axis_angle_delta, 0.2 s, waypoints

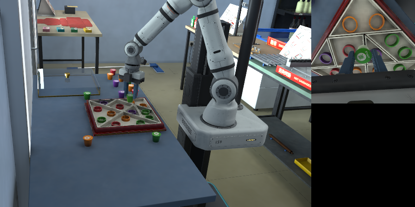R -144 -364 872, 0 0 -100, 68 73 0, 37. Base. Camera 1273 -683 1478, -87 27 -40, 26 96 9

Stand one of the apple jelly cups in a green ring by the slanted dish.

position: 4.7 2.8 -0.3; rotation: 0.34 -0.94 0.04 0.3; gripper: 3.1
base: 0.0 0.0 0.0
